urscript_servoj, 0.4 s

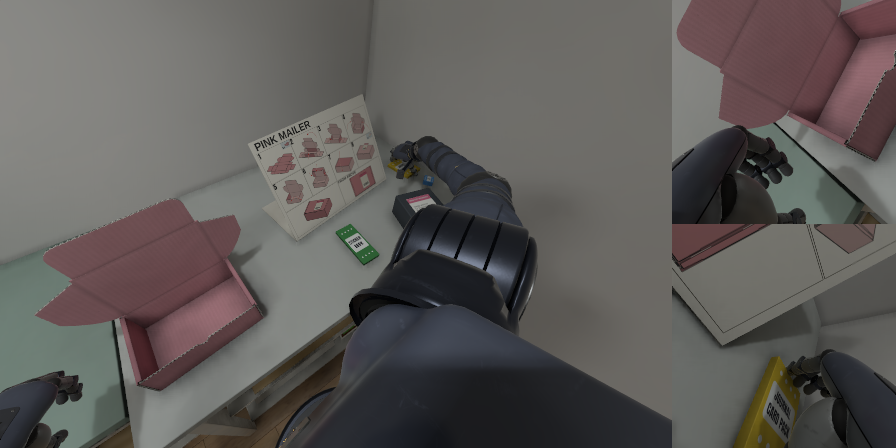R joints -11 65 15 44 71 -26 -44, 332 -874 815, -10 -50 -86, 96 -27 5, 93, tips 14 -5 125, 21 106 124, 4 100 125, -12 97 121, -28 97 106. L joints 20 37 -31 136 28 -84 8, 448 147 937, 23 14 -96, -76 64 -9, 34, tips 15 -22 124, 21 -71 125, 4 -71 126, -12 -71 121, -27 -74 109. Torso joints 710. Base. Head -55 50. Camera 94 -63 1417, 37 -53 -76, -82 -57 0
servoj([-0.1897, 1.1322, 0.2647, 0.7756, 1.2435, -0.4552, -0.7628]) # right
rq_move(8) # right
set_thumb([0.014, -0.005, 0.125]) # right
set_index([0.021, 0.106, 0.124]) # right
set_middle([0.004, 0.100, 0.125]) # right
set_ring([-0.012, 0.097, 0.121]) # right
set_little([-0.028, 0.097, 0.106]) # right
servoj([0.3501, 0.6533, -0.5362, 2.3674, 0.4915, -1.4736, 0.1398]) # left
rq_move(165) # left
set_thumb([0.015, -0.022, 0.124]) # left
set_index([0.021, -0.071, 0.125]) # left
set_middle([0.004, -0.071, 0.126]) # left
set_ring([-0.012, -0.071, 0.121]) # left
set_little([-0.027, -0.074, 0.109]) # left
set_torso([0.710])
set_base([0.000, 0.000, 0.0000])
set_head([-0.9675, 0.8671])

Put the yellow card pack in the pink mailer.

servoj([-0.4699, 1.2022, 0.4668, 0.9457, 1.2065, -0.5177, -0.5932]) # right
rq_move(48) # right
set_thumb([0.016, 0.029, 0.126]) # right
set_index([0.020, 0.078, 0.128]) # right
set_middle([0.004, 0.091, 0.126]) # right
set_little([-0.028, 0.098, 0.106]) # right
servoj([0.3472, 0.6564, -0.5333, 2.3701, 0.4931, -1.4715, 0.1400]) # left
rq_move(166) # left
set_index([0.021, -0.071, 0.126]) # left
set_middle([0.004, -0.071, 0.125]) # left
set_little([-0.028, -0.073, 0.109]) # left
set_base([0.000, 0.000, -0.0001])
